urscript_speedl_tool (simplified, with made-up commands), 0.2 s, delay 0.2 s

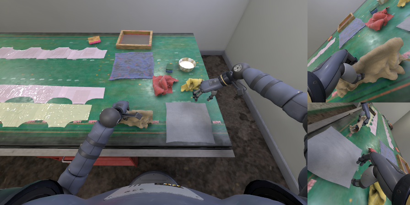R 274 567 421, -3 100 0, -100 -3 4, 54, tips 15 12 124, 24 81 126, 6 81 125, -10 40 66, -22 39 59. L -145 596 338, 0 100 8, 0 8 -100, 12, tips 14 -23 125, 21 -51 126, 3 -49 126, -12 -65 121, -27 -55 109. Base. Head 0 55. Camera 1500, 0 82 57, 100 0 0

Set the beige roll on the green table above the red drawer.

right: speedl(in_tool([0.000, 0.000, 0.000, 0.00, 0.00, 0.00]), a=5)
right: rq_move(112)
right: set_thumb([0.000, 0.000, 0.000])
right: set_index([0.000, 0.000, 0.000])
right: set_middle([0.000, 0.000, 0.000])
right: set_ring([0.000, 0.000, 0.000])
right: set_little([0.000, 0.000, 0.000])
left: speedl(in_tool([-0.003, -0.012, -0.020, 0.18, 0.00, 0.01]), a=5)
left: rq_move(255)
left: set_thumb([0.000, 0.000, 0.000])
left: set_index([0.000, 0.000, 0.000])
left: set_middle([0.000, 0.000, 0.000])
left: set_ring([0.000, 0.000, 0.000])
left: set_little([0.000, 0.000, 0.000])
set_base([0.000, 0.000, 0.00])
set_head([0.00, 0.00])
